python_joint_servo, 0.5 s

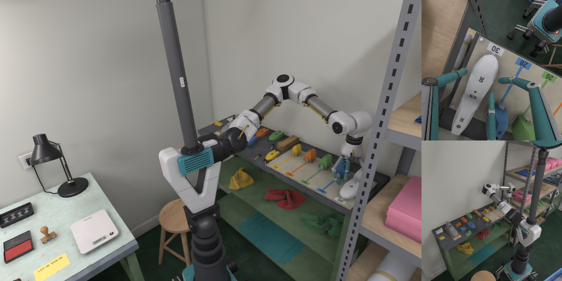R joints 152 62 42 118 71 78 -13, -222 -602 37, 0 1 -100, 100 9 0, 68, tips 0 -72 200, 21 12 199, -21 12 199. Torso joints 239. Base. Camera -764 304 813, 78 -39 -49, -49 -87 -9
arm.servo_j([2.650, 1.090, 0.736, 2.059, 1.246, 1.357, -0.235])
arm.gripper.move(0.068)
arm.move_thumb(0.000, -0.072, 0.200)
arm.move_index(0.021, 0.012, 0.199)
arm.move_middle(-0.021, 0.012, 0.199)
torso.move(0.239)
base.move(0.000, 0.000, 0.000)

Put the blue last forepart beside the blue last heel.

arm.servo_j([2.467, 0.817, 0.882, 2.227, 1.124, 1.333, -0.131])
arm.gripper.move(0.067)
arm.move_thumb(0.000, -0.071, 0.200)
arm.move_index(0.022, 0.013, 0.199)
arm.move_middle(-0.021, 0.013, 0.200)
